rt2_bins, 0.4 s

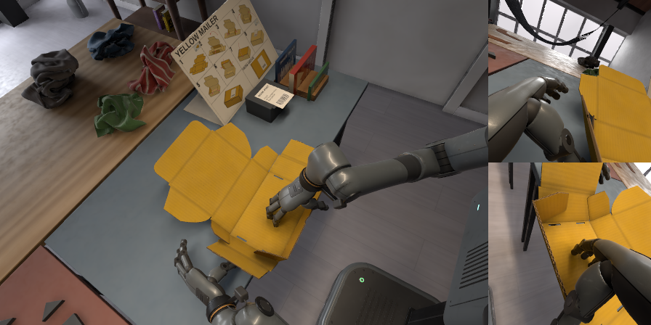R 431 -14 26, -20 -11 -97, 74 63 -22, 96, tips 18 -25 116, 30 116 116, 6 124 114, -19 115 116. L 573 203 69, 36 -81 -47, -93 -35 -10, 96, tips 16 22 117, 30 -116 117, 6 -117 118, -19 -117 114. Base. Camera 328 303 794, 36 -42 -83, -84 -53 -10

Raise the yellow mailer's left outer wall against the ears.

0 128 128 128 128 128 128 0 128 128 128 128 128 128 128 128 128 128 128 128 164 120 111 119 170 119 0 128 128 128 128 128 128 128 128 128 128 128 128 128 128 128
